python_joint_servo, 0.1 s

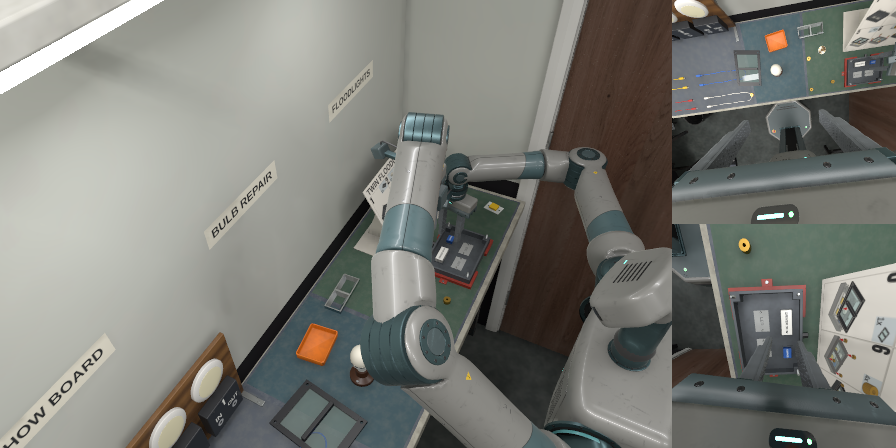R joints 79 73 -80 104 87 -90 -49, 537 -496 90, 0 0 -100, 98 -18 0, 44. L joints 140 12 -92 80 -43 105 -106, 461 -6 548, 0 0 -100, 0 -100 0, 128. Torso joints 659. Base. Camera 208 673 1329, 38 -60 -71, -87 -49 -6
right.servo_j([1.381, 1.267, -1.392, 1.811, 1.511, -1.579, -0.849])
right.gripper.move(0.044)
left.servo_j([2.436, 0.208, -1.604, 1.401, -0.744, 1.833, -1.848])
left.gripper.move(0.128)
torso.move(0.659)
base.move(0.000, 0.000, 0.000)

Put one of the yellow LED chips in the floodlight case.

right.servo_j([1.366, 1.373, -1.368, 1.709, 1.529, -1.577, -0.567])
left.servo_j([2.436, 0.207, -1.604, 1.400, -0.745, 1.834, -1.849])
base.move(0.000, 0.000, 0.001)
